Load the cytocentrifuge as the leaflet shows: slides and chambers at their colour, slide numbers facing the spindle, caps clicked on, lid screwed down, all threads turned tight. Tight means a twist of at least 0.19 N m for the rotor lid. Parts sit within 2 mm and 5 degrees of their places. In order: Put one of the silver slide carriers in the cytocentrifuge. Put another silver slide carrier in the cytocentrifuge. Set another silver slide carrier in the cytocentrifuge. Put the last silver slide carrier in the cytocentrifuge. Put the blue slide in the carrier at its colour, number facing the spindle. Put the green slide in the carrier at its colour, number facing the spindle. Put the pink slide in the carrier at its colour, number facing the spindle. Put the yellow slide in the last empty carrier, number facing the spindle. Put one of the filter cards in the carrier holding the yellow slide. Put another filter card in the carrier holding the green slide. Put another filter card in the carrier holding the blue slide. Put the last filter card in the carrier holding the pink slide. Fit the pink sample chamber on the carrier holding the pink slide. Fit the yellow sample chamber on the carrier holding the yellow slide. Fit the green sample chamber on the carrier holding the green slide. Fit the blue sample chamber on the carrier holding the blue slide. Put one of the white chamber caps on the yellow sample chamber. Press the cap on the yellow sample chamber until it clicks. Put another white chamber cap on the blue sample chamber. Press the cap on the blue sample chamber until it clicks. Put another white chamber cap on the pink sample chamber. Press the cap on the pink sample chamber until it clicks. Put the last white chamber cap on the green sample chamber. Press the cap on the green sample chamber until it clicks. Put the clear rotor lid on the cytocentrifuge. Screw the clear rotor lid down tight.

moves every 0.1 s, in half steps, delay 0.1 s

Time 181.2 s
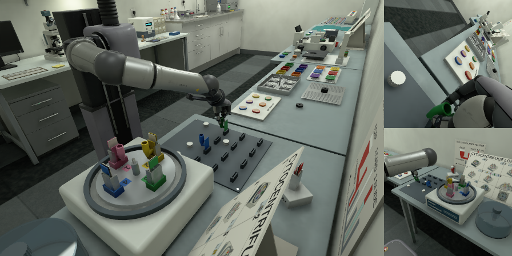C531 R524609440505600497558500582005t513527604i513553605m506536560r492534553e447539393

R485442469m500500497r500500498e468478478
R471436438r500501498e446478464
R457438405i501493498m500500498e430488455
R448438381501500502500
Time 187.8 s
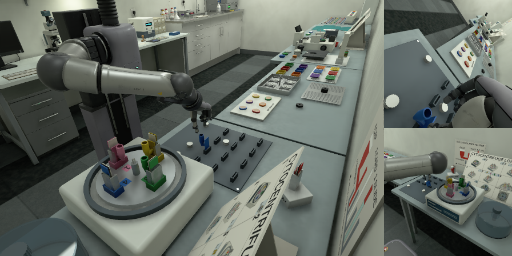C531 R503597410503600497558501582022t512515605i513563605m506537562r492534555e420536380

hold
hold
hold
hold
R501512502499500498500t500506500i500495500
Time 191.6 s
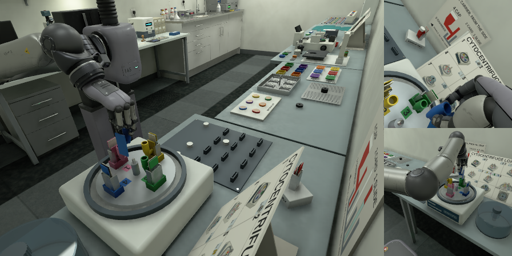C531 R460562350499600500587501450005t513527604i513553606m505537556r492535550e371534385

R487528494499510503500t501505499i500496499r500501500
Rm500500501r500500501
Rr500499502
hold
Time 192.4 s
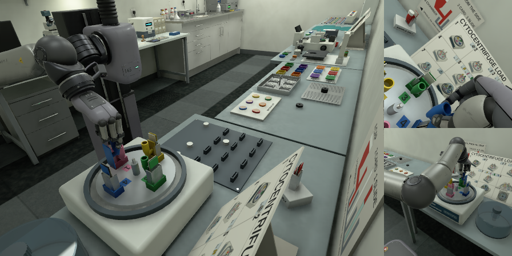C531 R456566347499600500581501442005t513527605i513553605m505537556r492535550e368537386

R490516497496498495500
R496518499
R500520500
R501528502
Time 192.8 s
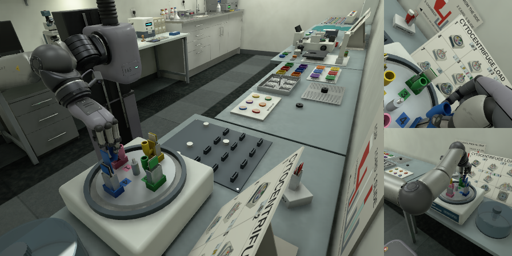C531 R454570346502600497582496443005t513527605i513553605m505537556r492535550e365540388

R501538502
R501546502
R501546502
R501542502
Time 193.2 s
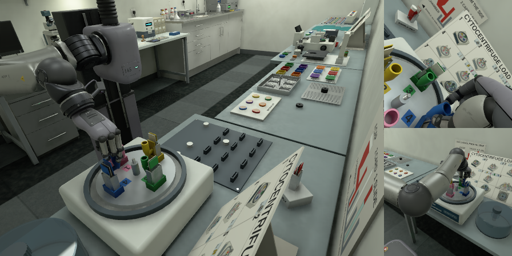C531 R454575346502600497582496443005t513527605i513553605m505537556r492535550e365541388

R501532502
R501518502
R501508502t500504499i501494499m500500501
hold
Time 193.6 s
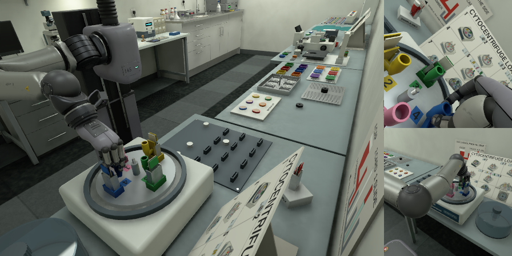C531 R454582346502600497582496443005t513527605i513553605m505537556r492535550e364542388

hold
hold
Rt500504499i501496499
Rt500501500i500499500
R503498501500502500500t500499500i500501500
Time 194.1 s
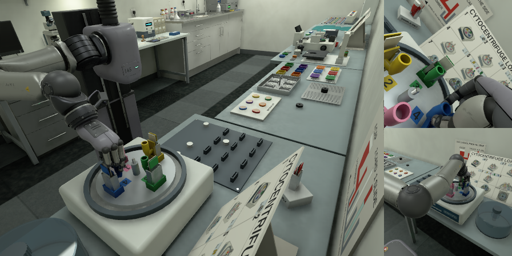C531 R454582346502600497582496443005t513527605i513553606m505537557r492535550e364542388

R503496501t500498500i499502500
R501482502t500497500i500503500
R502466506500498500500t500496500i500504500
R512454527t500489500i500511500m500500502r500499502
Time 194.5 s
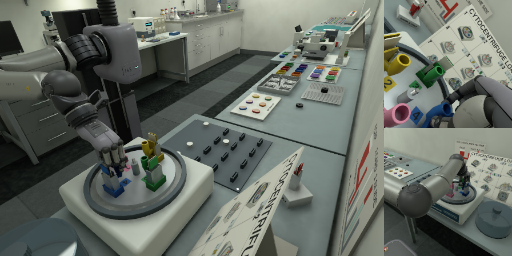C531 R454581346502600497582496442008t513525605i513555606m505537557r492535550e364542388

R526450554t500489500m500499503r500499504
R544450586501500502500i500507499m500500504
R555456610m500500503r500500503
R563470626503500501500m500501502
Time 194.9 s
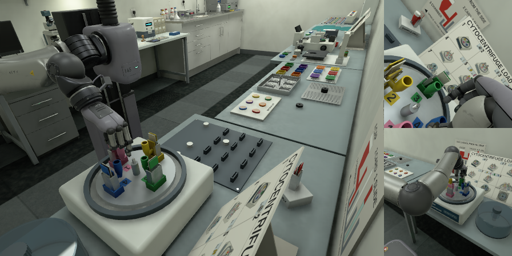C531 R458573353502600497582496443023t513514605i513565606m505536560r492534554e366540387

R565488630503500501500
R565512630m500500501
R563536626503500501500e572462476
R559558619e581466477
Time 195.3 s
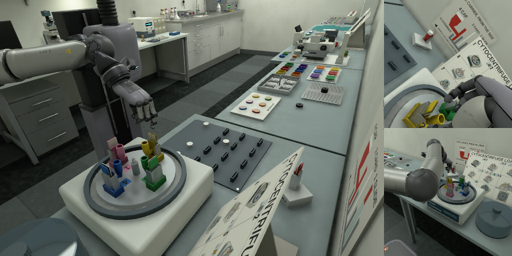C531 R469570375501600498582498443026t513513605i513566605m505537562r492534555e373533384

R553576610503502501500e592476477
R544590592
R536600576503500501500
R527606556
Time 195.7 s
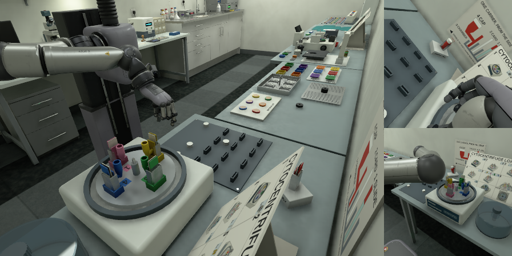C531 R478582394500600499582499442026t513512605i513566605m505537562r492534555e389528380

R519608540
R509608524502500499500
R505602513
R500584506
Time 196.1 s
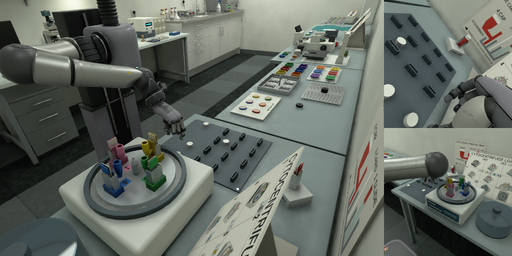C531 R482601402500600500582500442026t513512605i513566605m505537562r492534555e402531378

R501562502
R501536502
R501516502
hold
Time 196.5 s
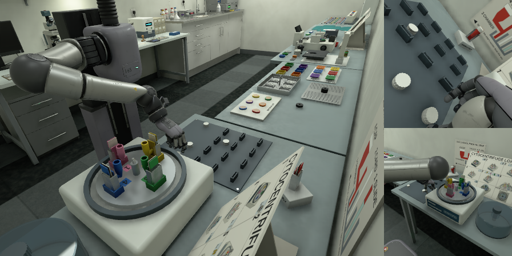C531 R482613402500600500582500442026t513512605i513566605m505537562r492534555e406536378

hold
hold
R500508500t500506499i500495500
R501518497
R502526499t500505500
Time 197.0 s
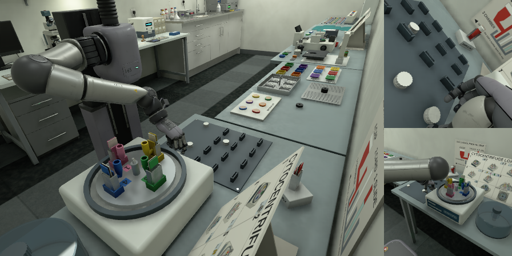C531 R482614403500600500582500442026t513513605i513566605m505537562r492534555e406537378

R502528499t500504500i500496500
R501520502t500503500i500496500
Rt500504500
Rt500504500i500496500
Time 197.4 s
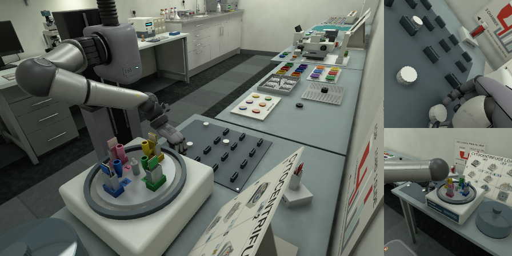C531 R482619402500600500582500442017t513519604i513560605m505537562r492534555e408539378

Rt500504500i500496500
Rt500504500
Rt499500500i499500500
Rt500504499i500496499m500500499
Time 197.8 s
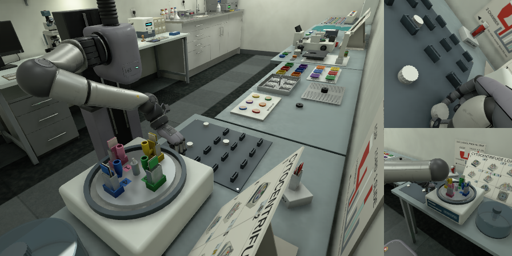C531 R482619402500600500582500442011t513523605i513556605m505536562r492534555e408539378

Rt501506498i501494498m500500497r500500497
hold
R500496500t501507499i501493499m500500497
R500482500m500500497r500500498
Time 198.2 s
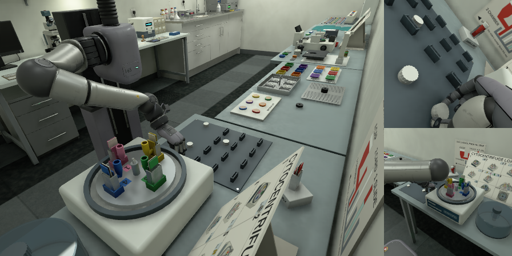C531 R482619402500600500582500442010t513523604i513556605m505537560r492534553e408539378

R500464500r500500498
R499434498m500500497r500500498e472474500
R497410492e458468501
R490388478m500500498r500501498
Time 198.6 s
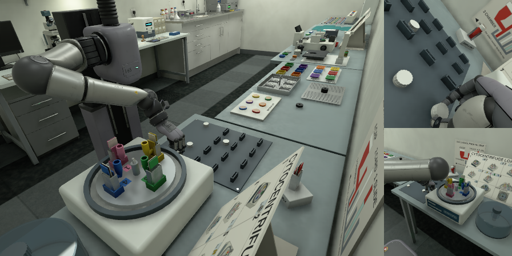C531 R482614402500600500582500442009t513524605i513556605m505537557r492534551e406537378

R484378461
R478376446
R475378437502500499500
R472384429
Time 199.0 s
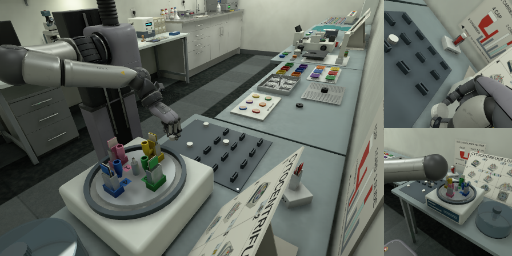C531 R480597397500600500582500442009t513524605i513556605m505537555r492535549e393530379

R469392420
R464410407
R460430396502500499500
R460458396
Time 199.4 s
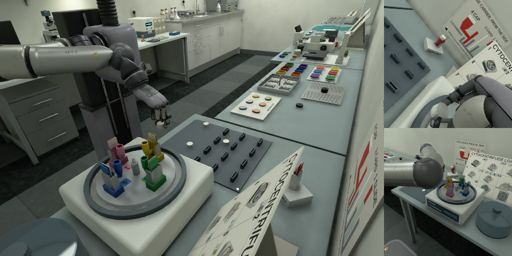C531 R474575382501600501582500442009t513524605i513556605m505537555r492535549e380530382

R463486405
R476512434
R487528464
R496526489
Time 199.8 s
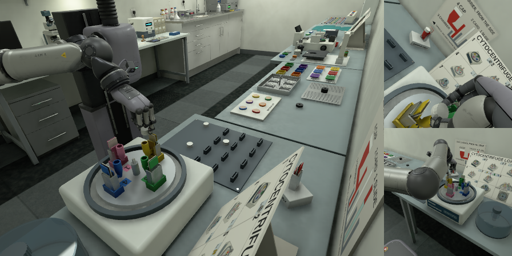C531 R468571365501600502582500442009t513524605i513556605m505537555r492535549e373534384

hold
hold
R501500502
hold
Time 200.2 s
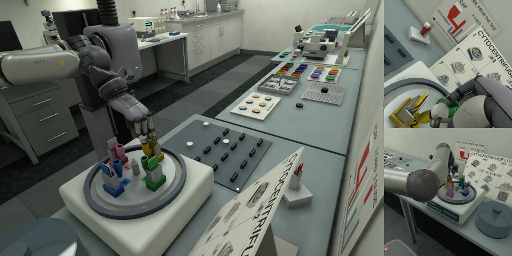C531 R467574363501600502582500442009t513524605i513556605m505537555r492535549e373535384

R501500502
R499504503499500498500
R499510503499500496500
R499514503
R499514503
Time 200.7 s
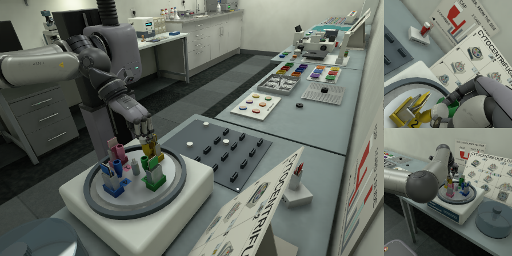C531 R467575363502600501582499442009t513524605i513556605m505537555r492535549e372536384

R501512504
R501510504
hold
hold
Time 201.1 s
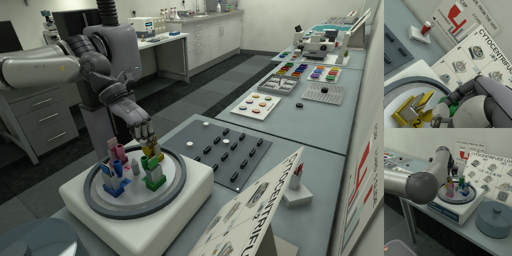C531 R467578364503600501582499442009t513524605i513556606m505537555r492535549e372536384

hold
hold
Rt500503499i500497499
Rt500499500i500499500
R501500502500502500500t500498500i500502500
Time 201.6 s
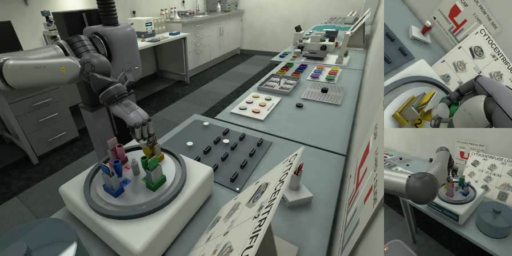C531 R467578364503600501582499442009t513524605i513556605m505537555r492535549e371536384

R501498502t500497500i500503500
R501486502499502503500t500497500i500504500
R499472503498500505500t500494500i500506500m500500502r500500502
R489468510498498505500i500504500m500500504r500499504
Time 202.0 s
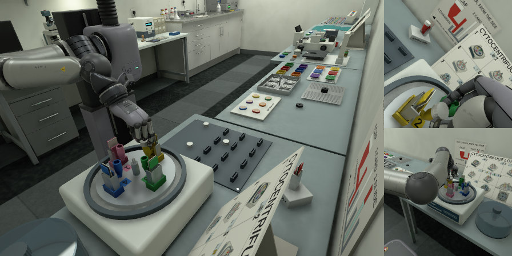C531 R467578364502600501581499442014t512521605i513558605m505537555r492535549e372536384

R477476519m500500505r500499505
R473492520m500500505r500499504
R478504516r500500503
R488514509m500500502
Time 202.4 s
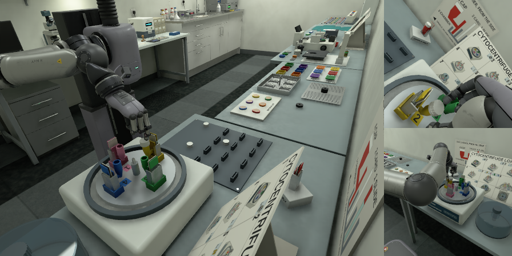C531 R464573365500600500582500442020t512516605i513562605m505536559r492534553e369537385

R494518502m500500501
R497522499m500500501
R497526499
R498532501
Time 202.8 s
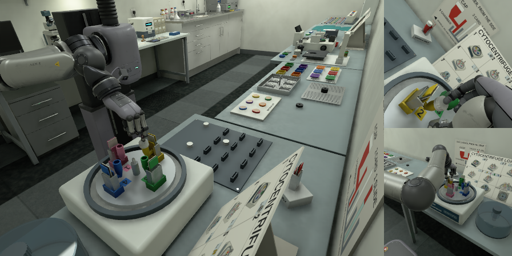C531 R462575366501600500582499442021t512516605i513562605m505536562r492534555e368539386

R497536499501500504500
R497538499
R497536499
R500526500
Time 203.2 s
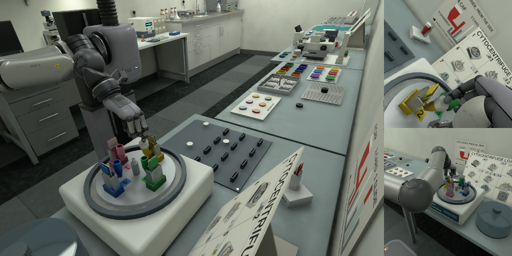C531 R462576366504600498582496443021t512516605i513563605m505536562r492534555e367540387

R500512500
R501496502
R503480503i500499501
R503470503
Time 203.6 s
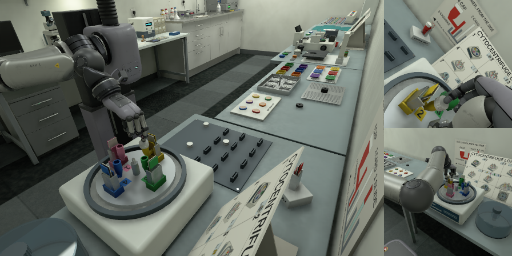C531 R462575367502600499582497442021t512516605i513563605m505536562r492534555e367540387

R504464505
R501474504
hold
hold
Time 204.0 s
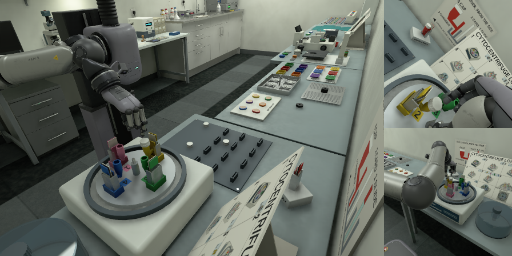C531 R462571367500600500582500442021t512516605i513563606m505536562r492534555e368538386

hold
hold
R506490511t500497500i500503500
R512484521
R529500551
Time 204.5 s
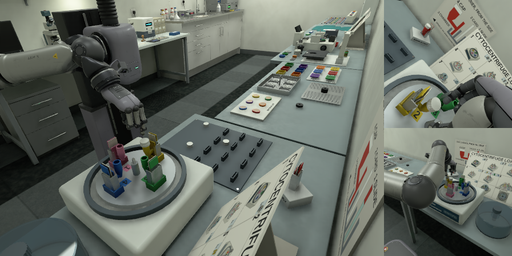C531 R462570367500600500582500442021t512515605i513563606m505536562r492534555e369537386

R544524580
R558546606e556470477
R565554619
R570558626
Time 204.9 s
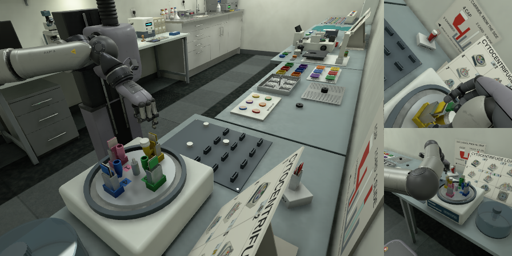C531 R469573378500600500582500442025t512513605i513565606m505536562r492534555e374533383

R570560628
R570560628
R570560626
R570560626e666488512
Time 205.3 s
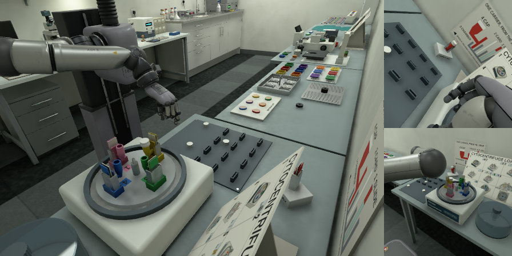C531 R481583400500600500582500442025t512513605i513565606m505536562r492534555e395525379

R570560628e669504525
R570560628e670518544
R570560628e662528560
R568560628e650536571
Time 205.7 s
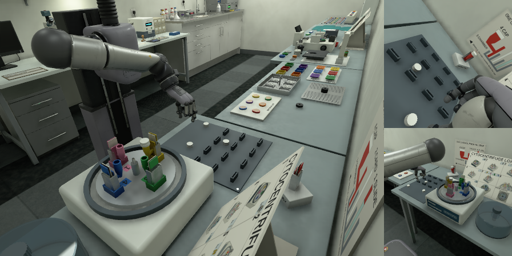C531 R493594422500600500582500442025t512513605i513565606m505536562r492534555e425524383

R568558628e637544582
R562560618e616550585
R554560602e594552583
R536558570
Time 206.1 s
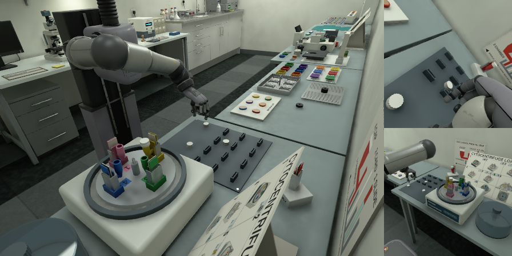C531 R505604443500600500582500442025t512513605i513565606m505536562r492534555e449531397

R519552540
R506534515
hold
hold
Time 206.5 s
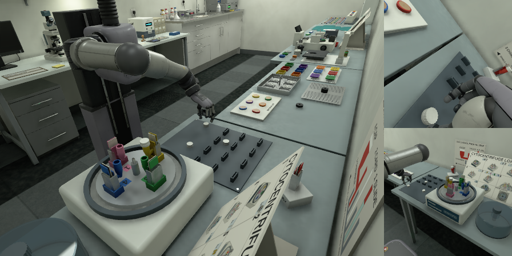C531 R510614452500600500582500442025t512513605i513565606m505536562r492534555e458538405

hold
hold
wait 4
R499510498t500506500i500494500
R499520498
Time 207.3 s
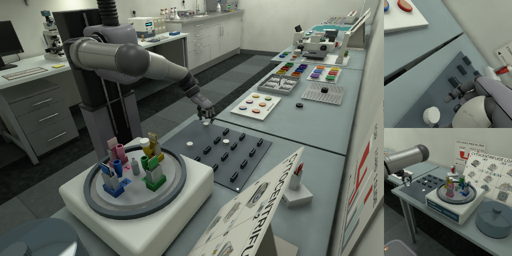C531 R510614452500600500582500442025t512513605i513565606m505536562r492534555e458538405

R499528498t500506500i500494500
R500528500t500505500i500493500
R500520500t500505500i500493500
Ri500493500
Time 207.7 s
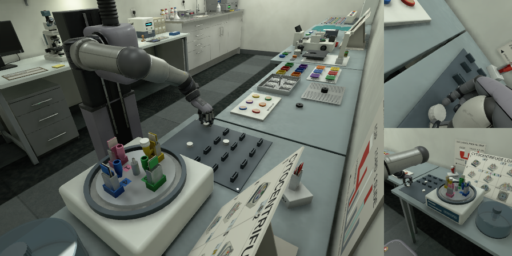C531 R510619452500600500582500442014t512520605i513557606m505536562r492534555e458540405

Rt500505500i500493500
Rt500503499i500495499
Rt501507498i501491497m500500498r500500498
Rt501508498m500500497
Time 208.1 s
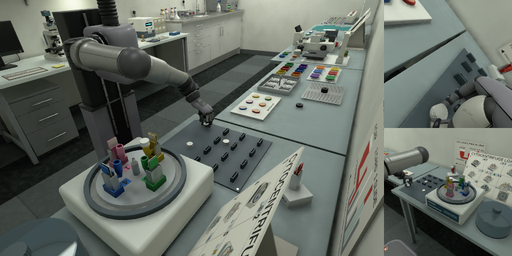C531 R510619452500600500582500442011t512521605i512554606m505536562r492534555e458541406

Rt501511498i502491498r500500497
Rt501510498m500500497
Rm500500497r500500498
R501496502
R501480502i501490497m500500497r500500498
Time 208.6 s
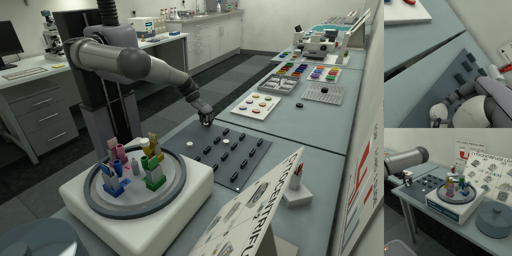C531 R510619452500600500582500442010t513522605i513553606m505537558r492534552e458541406

R497458499
R493424488e478458474
R483400472m500501498r500501498e463444462
R468394441e436434442
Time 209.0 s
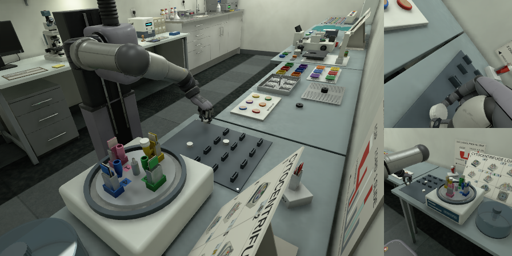C531 R509613451500600500582500442010t513522605i513553606m505537555r492534550e457537404

R452400411e407436427
R440412390e381442420
R437418380498500501500e363452422
R434422379e349464432
